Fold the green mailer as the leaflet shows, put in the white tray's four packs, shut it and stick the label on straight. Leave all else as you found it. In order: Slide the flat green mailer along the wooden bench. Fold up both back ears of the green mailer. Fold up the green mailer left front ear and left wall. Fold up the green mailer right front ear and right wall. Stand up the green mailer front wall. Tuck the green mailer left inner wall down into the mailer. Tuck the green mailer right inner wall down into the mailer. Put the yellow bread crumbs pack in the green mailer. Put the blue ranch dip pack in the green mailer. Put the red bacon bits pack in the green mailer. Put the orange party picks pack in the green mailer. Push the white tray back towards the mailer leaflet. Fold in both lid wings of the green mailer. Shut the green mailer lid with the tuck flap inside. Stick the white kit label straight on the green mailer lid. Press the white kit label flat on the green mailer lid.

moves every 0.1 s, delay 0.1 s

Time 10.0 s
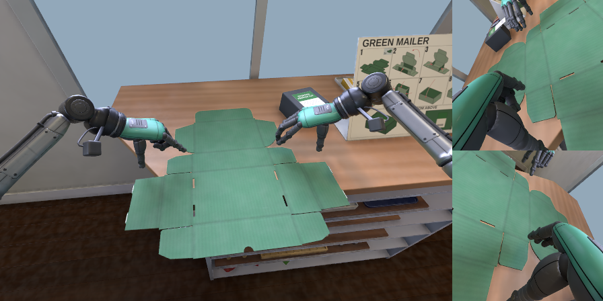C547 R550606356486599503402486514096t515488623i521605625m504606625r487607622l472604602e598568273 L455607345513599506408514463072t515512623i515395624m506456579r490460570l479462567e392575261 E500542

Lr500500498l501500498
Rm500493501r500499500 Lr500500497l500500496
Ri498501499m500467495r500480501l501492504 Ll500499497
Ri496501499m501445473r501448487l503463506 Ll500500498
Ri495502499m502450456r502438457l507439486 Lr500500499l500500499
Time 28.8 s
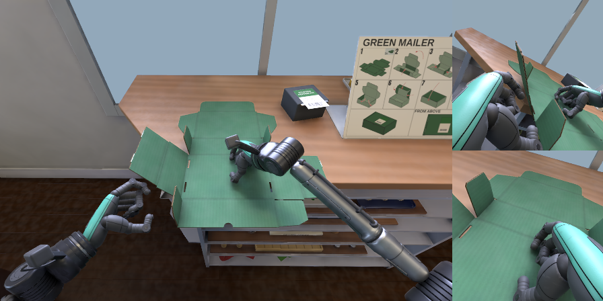C547 R500617344454589500500500600029t516516607i516578608m506543574r490540566l479539560e582593259 L457608309590530532527520406029t516484607i516423607m506457574r490460566l479461560e396579194 E500542

Rt497499500
L500501502
L500501504
Ri500500501
L500501502
hold
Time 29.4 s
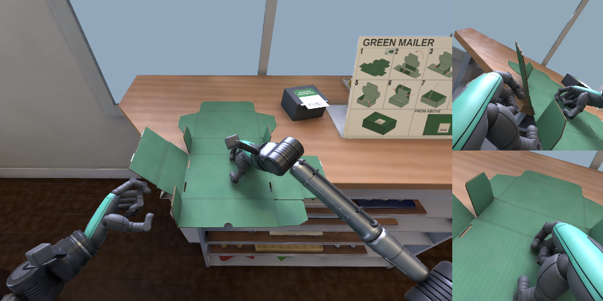C547 R500618344454589500500500600029t516517607i516578607m506543574r490540566l479539560e582593259 L457608310590530532527520406029t516484607i516423607m506457574r490460566l479461560e396579194 E500542

hold
R502497498500500500500 L489498505494506500500
R505485495501501502500t497498501 L478495510489512501500e457471530
R511477490503501506500t500499500 L473491515487514502500e456464539
R519479482503502509500t502501500 L474487518488515503500e464466542
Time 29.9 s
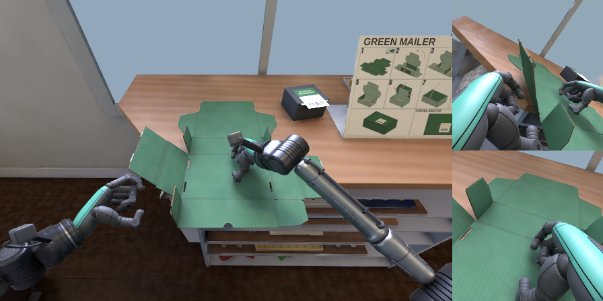C547 R503612340451587501501499600030t513515607i516578608m506543574r490540566l479539560e586593255 L449606312593534516514508401029t516484607i516423607m506457574r490460566l479461560e383569204 E500542

R523480478503502511500t503501500 L476479526490516506500e470467549
R522482478503502511500t502501500 L478474532492515508500e477469552
R519485483502501510500 L486472531494512508500e484471545
R516488486502501509500 L495473525496508508500e491476536
R515489486502501508500 L501474522497507509500e496486530
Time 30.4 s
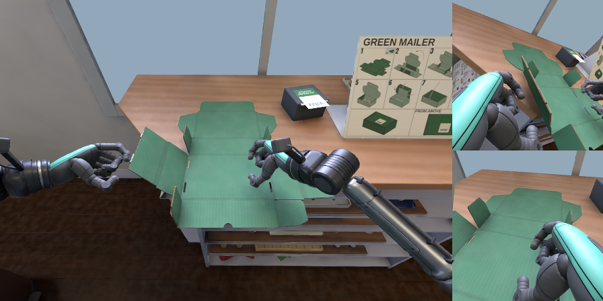C547 R514603331436576508506494600029t516517607i516578608m506543574r490540566l479539560e599589240 L440593326588546488490494401029t516484607i516423607m506457574r490460566l479461560e372553229 E500542

R515488485502501507500e520486479 L506472520497506509500e501499528
R516488485501502507500 L511470520497505510500e507513528
R516487486502502508500 L518471520497504511500e511518531
R517489484502501510500 L532477518499501512500e512515534
R519491483501501512500 L544486515502498513500
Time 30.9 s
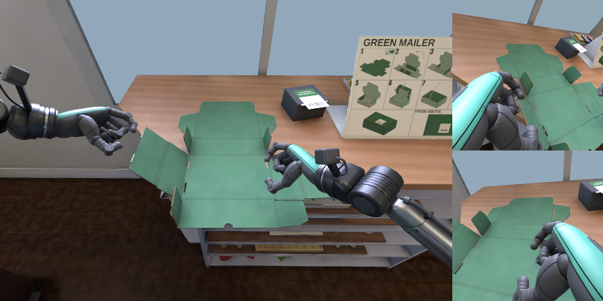C547 R521596324427567513510492599029t516517607i516578608m506543574r490540566l479539560e607583230 L446581336578559478483486402029t516484607i516423607m506457574r490460566l479461560e374557242 E500542

R520497484501501513500 L549500511504496513500
R520503484501502513500 L549511508505496513500
R521510484501502513500 L547521506505495512500
R521515483501502513500 L545528505506495511500
R521519483501503512500 L543534505506495510500
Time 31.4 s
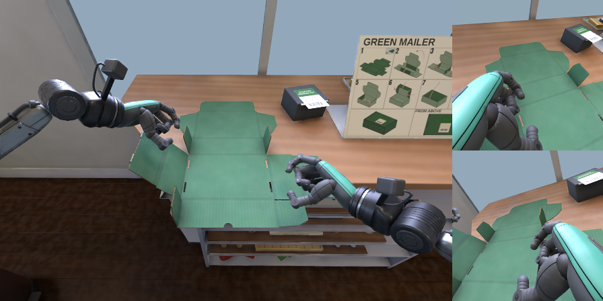C547 R533598314413545518516492598029t516517607i516578608m506543574r490540566l479539560e619562214 L474588341561578488493491401029t516484607i516423607m506457574r490460566l479461560e386567261 E500542

R521522483501503512500 L540537505505496509500
R520524483501503513500 L536541504504497509500
R518525484501503513500 L534543504504497508500
R518526486501503513500 L533543504504497508500
R517526488501503512500 L529538503504497507500
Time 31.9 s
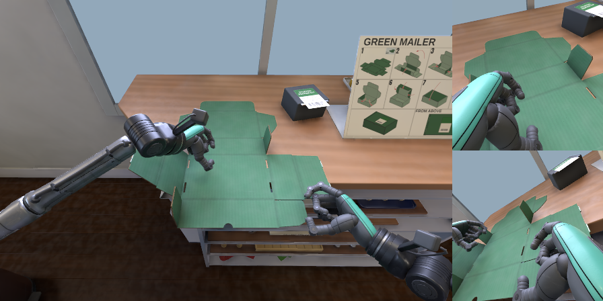C547 R543609306406526523523495597029t516517607i516578608m506543574r490540566l479539560e624549219 L492608343550587496498497400029t516484607i516423607m506457574r490460566l479461560e399578267 E500542

R513526491501503512500 L516527501
R509527495501503513500 L504519500
R504528501500503512500 L498515500
R501524505500502510500 L498512500
R500514504500501506500
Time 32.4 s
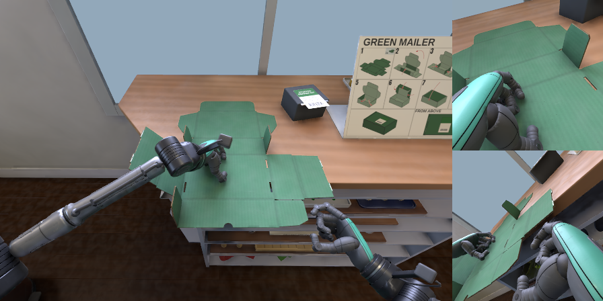C547 R548624304404501529529499596029t516517607i516578608m506543574r490540566l479539560e617567217 L498619344546589500500500400028t518484607i516423607m506457574r490460566l479461560e408584268 E500542

L499509500t498500500i500499501
hold
Lt497500500
hold
hold
R500500503 Lt496500500i499499501
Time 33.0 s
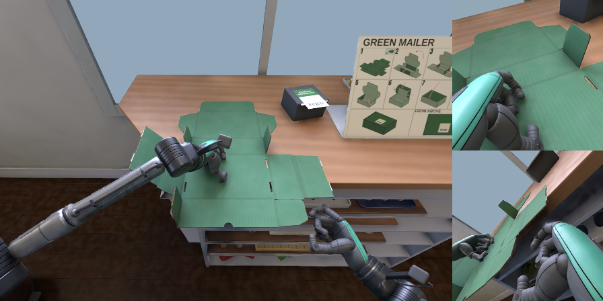C547 R548625305404500529529500596029t516517607i516578608m506543574r490540566l479539560e616569217 L498619344546589500500500400028t518483607i516423607m506457574r490460566l479461560e408584268 E500542

R500501503
hold
Lt495500500
hold
R500500502
R491499513
R478499528 Lt495501500i499499501
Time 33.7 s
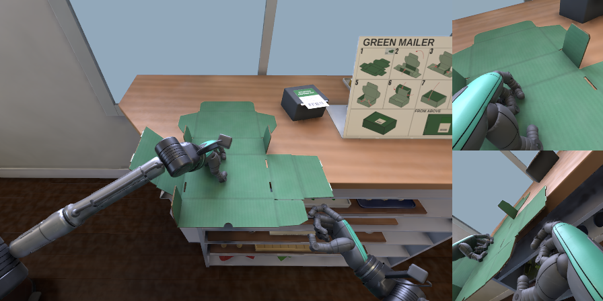C547 R548625305404500529529500596029t516517607i516578608m506543574r490540566l479539560e616569217 L498619344546589500500500400028t517483607i516423607m506457574r490460566l479461560e408584268 E500542

R476491529 Li499499502
R483481520
R489474510
R492470504 Lt495500500i499498501
R487470502500502498500 Li499497501
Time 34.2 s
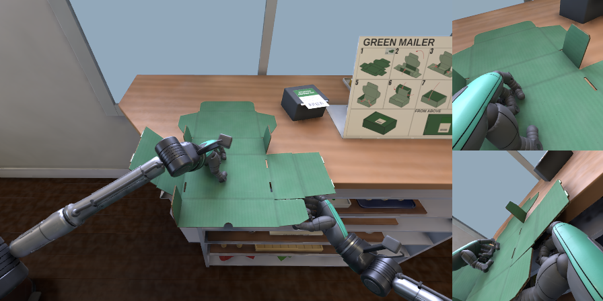C547 R538616316404500529529500596029t515517607i516578608m506543574r490540566l479539560e614572219 L498619344546589500500500400029t516484607i516424608m506457574r490460566l479461560e408584268 E500542

R480472502502504495500
R476480501505506493500 L498510500
R475489501507508492500t502499500
R478497502510510492500i500499500
R480501503512510492500
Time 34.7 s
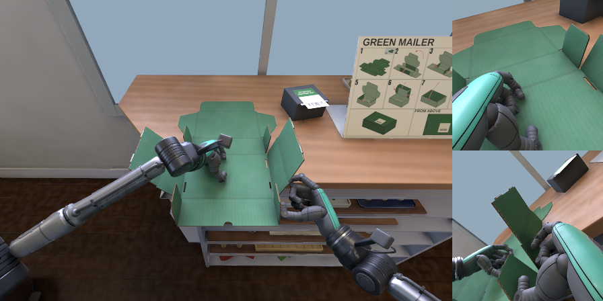C547 R529606316408507538537491592029t515517607i516578608m506543574r490540566l479539560e606580209 L498619344546589500500500400028t516483607i516423608m506457574r490460566l479461560e408584268 E500542

R483505503513509493500
R485508503514509494500i500499500
R487510504515508496500
R487510504515508497500
R491508503511505497500i500499500
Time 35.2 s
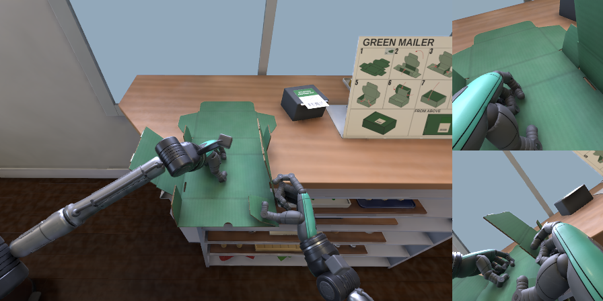C547 R522608318417506555550464579029t517516607i516577607m506543574r490540566l479539560e587593203 L498619345546589500500500400028t516483607i516423608m506457574r490460566l479461560e408584268 E500542

R495505502504502499500t499501499
R497504501
Ri500501500
Rt498500500
R503501500496497499500 Lt495501500
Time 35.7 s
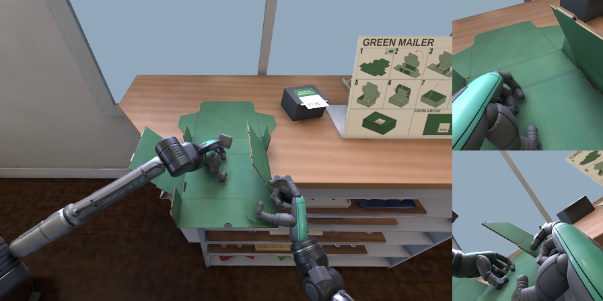C547 R520609319420502560553456573028t517517606i516577607m506543574r490540566l479539560e583596204 L498619345546589500500500400028t516483607i516423608m506457574r490460566l479461560e408584268 E500542

R510498498491494498500t497499500m499500501 Li499497500
R515495497488492498500
R517493496487491497500i500499500
R522496493488491497500
R529501490488491498500t500499500m501500500 Lt496502501i500500501
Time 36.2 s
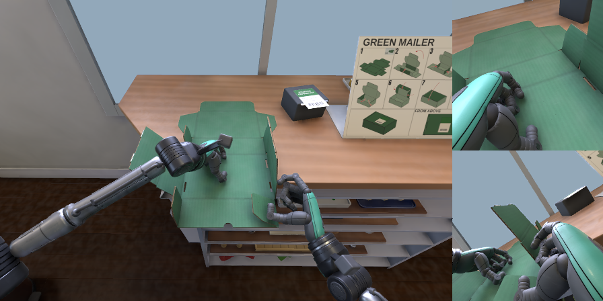C547 R526607317414514549543467584029t515517607i516578607m506543575r490540566l479539560e595588203 L498619344546589500500500400029t516483607i516421607m506457574r490460566l479461560e408584268 E500542

R532501488489492496500t501500500i500499500
R531498488491492493500
R520497492494495494500t501500500
R507498498498498497500 Li499500500
hold
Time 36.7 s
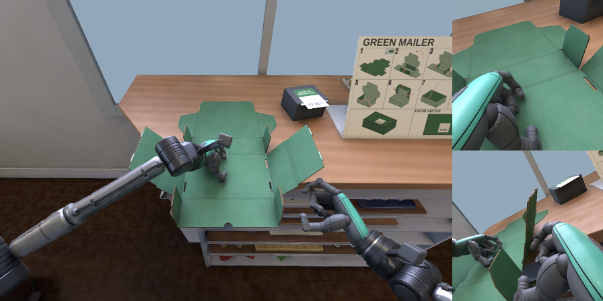C547 R541607309410529533528481594029t516517607i516577607m507543575r490540566l479539560e616563207 L498619345546589500500500400030t516484607i516422608m506457574r490460566l479461560e408584268 E500542

hold
Lt495501500i500501500
R500501501
R501505495498499498500 L497500501500500502500
R503511486496499496500 L496486503500500504500
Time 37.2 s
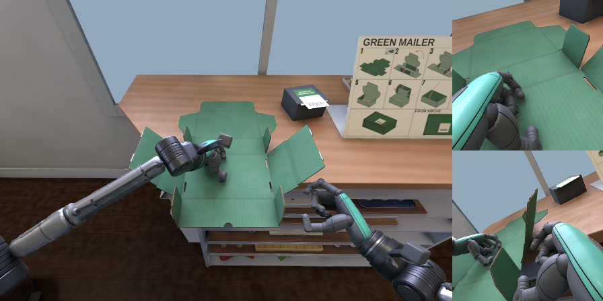C547 R541608308411531532527481594029t516516607i516577607m507543575r490540566l479539560e617562206 L498619344545589500500499400029t515484607i516422608m506457574r490460566l479461560e408584268 E500542

R505515480495498494500 L493477509500500506500
R505516477495498494500 L490476514500500510500t502500500
R505515477494498494500 L489478517500501513500t504499500
R505515479494498494500 L489480518500501513500e507481522
R504511485496499496500 L491487514500500509500
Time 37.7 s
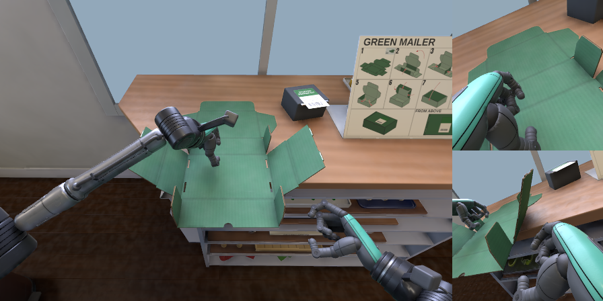C547 R544617296414544525522488597029t516516607i516577607m507543575r490540566l479539560e618554202 L492608352527596499500500400029t515484607i516423608m506457574r490460566l479461560e410577278 E500542

L497494506500500504500t501500500
hold
hold
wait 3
R500500499 L499500499
hold
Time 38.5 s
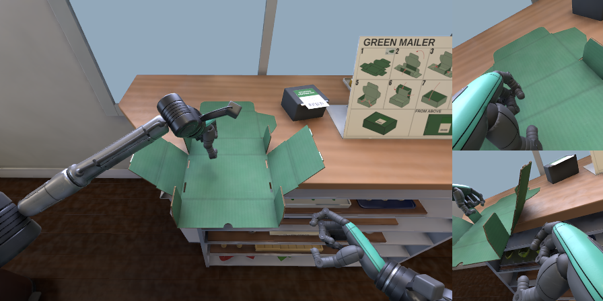C547 R545618294414545525522489597029t516516607i516577607m507543575r490540566l479539560e618554201 L491606353524597500500500400029t516484607i516423608m506457574r490460566l479461560e411575279 E500542

L500500499
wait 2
Li500500501
Lt501503505i500496507m500500506
Lt502511514i502486515m499495525
Lt499520516i503477515m498470544
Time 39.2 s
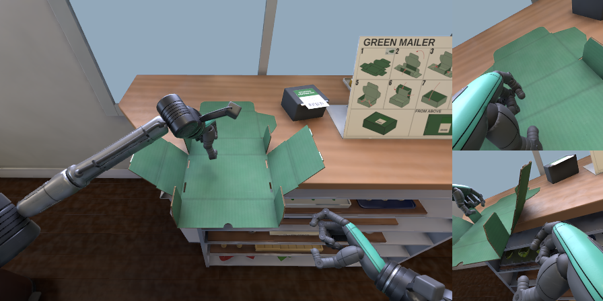C547 R545618294414545525522489597029t516516607i516577607m507543575r490540566l479539560e618554201 L491606353524597500500500400036t517488614i516416617m507457585r490460566l479461560e411575279 E500542

Lt497523510i506481509m499448541
Lt499517502i506492502m499451524
Lt500508499i505496499m503466505
Lt500503499i502497499m502483499
Lm502492499
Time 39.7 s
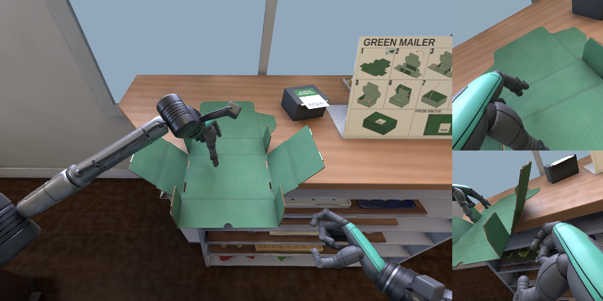C547 R545618294414545525522489597029t516516607i516577607m507543575r490540566l479539560e618554201 L491606353524597500500500400096t516511623i523397625m505399626r490460566l479461560e411575279 E500542

hold
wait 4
Rt501499503i500503505m500500503
Rt502492511i500511513m499504519r500496509l501499504
Rt500483516i502521516m498524541r499505534l501499522
Rt498476512i503522510m498547543r495543554l497520544
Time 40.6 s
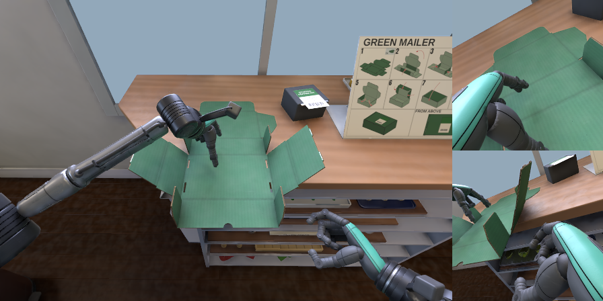C547 R545618294414545525522489597047t517508618i516591622m505548598r489537580l480537568e618554201 L491606353524597500500500400096t515512623i524396625m506393625r490460566l479461560e411575279 E500542

Rt499480505i505512504m499557528r498561543l491554541
Rt500490500m500534508r499553518l492562517
Rt500496499i502502499m500518500r500526501l497539498
Rm500507499r500514498l500517493
Rt499499500i500503499l500507497
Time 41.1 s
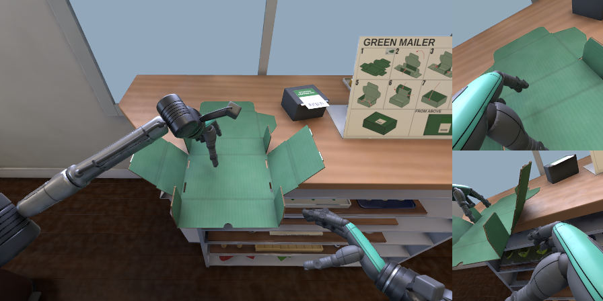C547 R545618294414545525522489597096t516488623i521604624m504605625r488603623l472600604e618554201 L491606353524597500500500400096t515512623i524396625m506393625r490460566l479461560e411575279 E500542

Rr500504499
Rl500502499
hold
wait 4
R495500495507500497500t500502500i500494501m500497500r500498500l500498501 L500500501499500500500t500492502i500502501m500502500
R490500491515500494500t500507501i500488501m500491500r500492500l501494503 L500500503t500487502i500508501m500508500
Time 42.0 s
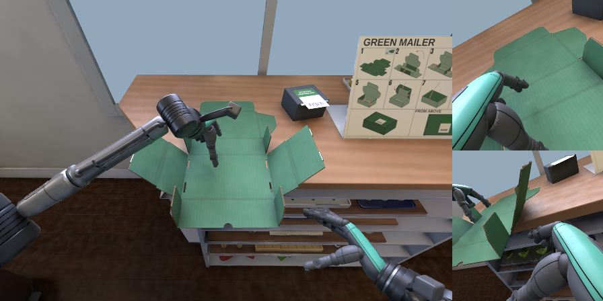C547 R545618294415546525522487597096t515488623i521606624m504606625r487607622l472605602e617555199 L491606353524597499500499400096t515512623i524396625m506394625r490460566l479461560e411575279 E500542

R488499490517500493500t500512501i500485501m500487500r500489500l501492504 L499500504498500501500t500484501i500512500m500512500
R488500489517500493500t500515501i500487500m500487500r500489500 L499500504498500501500t500488500i500511500m500512500
R488500489517501493500t500513500i500488500m500487500r500489500l500496502 L499500504498500500500t500490500i500509500m500512500
R487500490517501493500t500512500i500488500m500488500r500489500l500493503 L500501503497500500500t500494500i500511500m500512500
R487499491517500493500t500513500i500488500m500488500r500489500l500488503 L499501504t500497500i500499500m500503500
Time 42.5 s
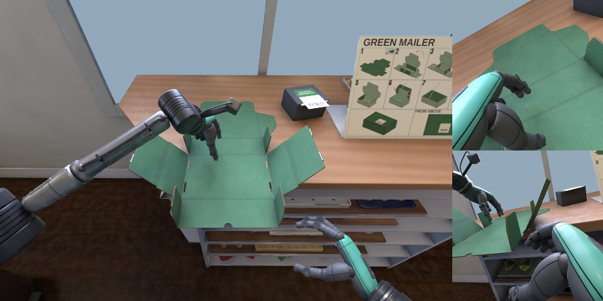C547 R538618289422547541519455587064t515506624i521584625m504587625r488590622l472595607e607564188 L490607355523597496500495400065t515492625i523412626m506411625r490460566l479461560e413574281 E500542

R486499491516500493500t500512500i500488500m500488500r500488500l500485502 L499500504498500501500t500488499i500502500m500503500r500500499l500500499
R486499491516500493500t500510500i500495500m500489500r500488500l500487500 L500500504498500501500t500499500i500502500m500502500
R486499493517500493500t500508500i500496500m500495500r500490500l500490500 L500500504498500500500t500499500i500503500m500505500
R485499495516500493500t500502500m500496500l500496500 L499500504498500500500i500504500m500504500
R484499496516500492500t500499500i500499500m500501500l500496500 L499500504497500501500t500492499m500503499
